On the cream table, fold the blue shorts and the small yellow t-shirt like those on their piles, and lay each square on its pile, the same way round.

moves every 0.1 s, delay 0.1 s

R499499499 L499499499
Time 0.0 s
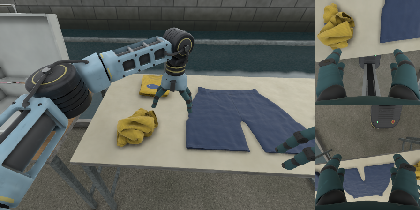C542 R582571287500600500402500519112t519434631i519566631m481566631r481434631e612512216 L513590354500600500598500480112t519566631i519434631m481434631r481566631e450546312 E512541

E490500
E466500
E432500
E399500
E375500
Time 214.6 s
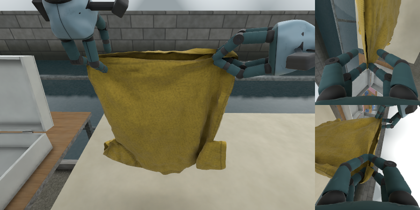C532 R534520327419528552472404507000t519497631i519506633m481508634r481494632e623545253 L466521332500583556500556417040t519528631i519472631m481492630r481509630e408513270 E500532

R503500458498497497500 L498499459496500500500
R504500458498497497500 L498499459496500500500
R504500460498497497500 L498499461496500500500
R503499465 L499499466496500500500
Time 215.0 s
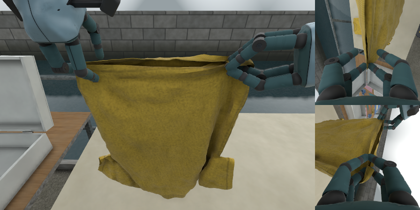C532 R536520314419531549469405509000t519497631i519506633m481508634r481494632e625548246 L466521319500585553500553415040t519528631i519472631m481492630r481509630e404513266 E500532

R502499473498498498500 L499500473e496496492
R501499484 L499500484e498497494
hold
R500500497 L499500498499500500500
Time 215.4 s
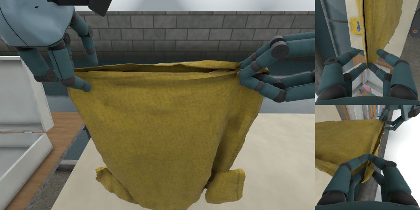C532 R536520306419534547467406510000t519497631i519506633m481508634r481494632e626550241 L466521311500586551499551414040t519528631i519472631m481492630r481509630e402512263 E500532

hold
hold
hold
hold
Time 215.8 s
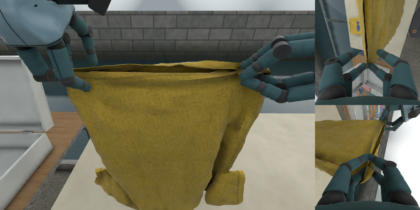C532 R537520305419534547466406510000t519497631i519506633m481508634r481494632e626550241 L466521311500587550500550413040t519528631i519472631m481492630r481509630e402512263 E500532

B499498500
B497492500
B494483500
L502499497 B491473500
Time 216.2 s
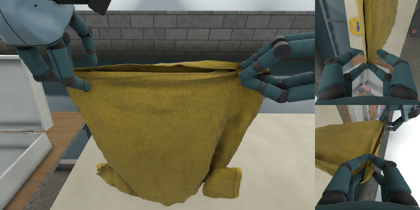C532 R537520305419534547466406510000t519497631i519506633m481508634r481494632e627550241 L466521310500587550500550413040t519528631i519472631m481492630r481509630e403512263 E500532

B487464500
B484456500
B481450499
B480444499
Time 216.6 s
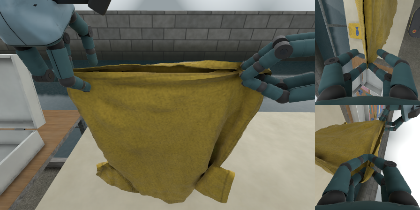C532 R537520305419534547466406510000t519497631i519506633m481508634r481494632e624550241 L466521310500587550499550413040t519528631i519472631m481492630r481509630e400512264 E500532

B478440499
B477436500
B476434500
B476433500
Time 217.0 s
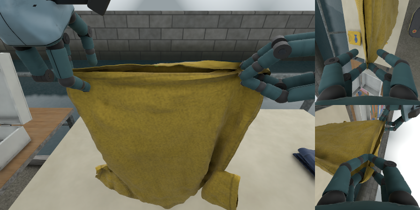C532 R537520305419534547466406510000t519497631i519506633m481508634r481494632e627550241 L466521310500587550500550413040t519528631i519472631m481492630r481509630e403512263 E500532

B476434499
B477436499
R498499499 B478440499
B480444500
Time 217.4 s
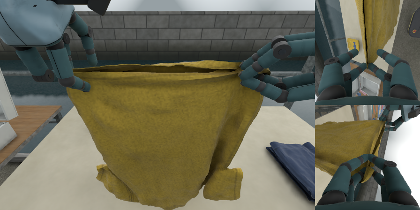C532 R537520305418534547467406510000t519497631i519506633m481508634r481494632e623550242 L465521310500587550499550413040t519528631i519472631m481492630r481509630e399512264 E500532

B482450500
B484457500
B487466500
B490474500
